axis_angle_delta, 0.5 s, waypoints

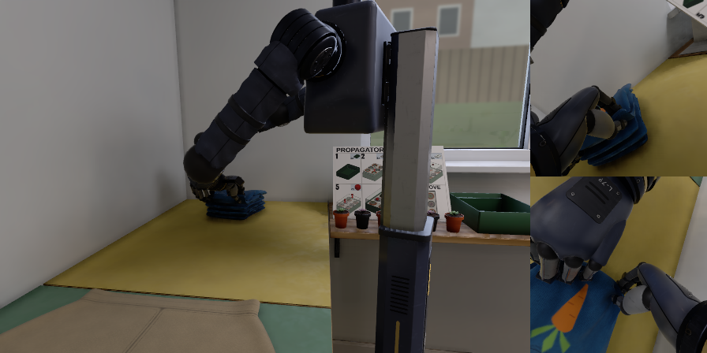R 614 -120 883, 7 -51 -86, -12 85 -51, 1, tips 16 42 123, 21 58 125, 4 58 125, -12 54 122, -28 56 109. L 490 -138 885, 6 -50 -87, -11 86 -50, 4, tips 16 -38 124, 21 -58 127, 4 -56 126, -13 -52 123, -28 -52 109. Base. Camera -203 848 1183, 50 -85 -17, -86 -50 -2

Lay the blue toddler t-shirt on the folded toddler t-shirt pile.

right position: 0.0 0.5 0.1; gripper: 2.5; thumb: -0.1 -1.5 0.2; index: 0.0 0.8 0.0; middle: 0.0 0.9 0.0; ring: 0.0 1.3 0.0; little: 0.0 1.3 0.0
left position: -0.1 0.5 0.1; rotation: 0.57 0.77 0.28 0.1; gripper: 2.6; thumb: -0.1 1.2 0.0; index: 0.0 -1.0 -0.1; middle: 0.0 -1.2 0.0; ring: 0.1 -1.5 -0.1; little: 0.0 -1.7 0.0
base: 0.0 0.0 0.0
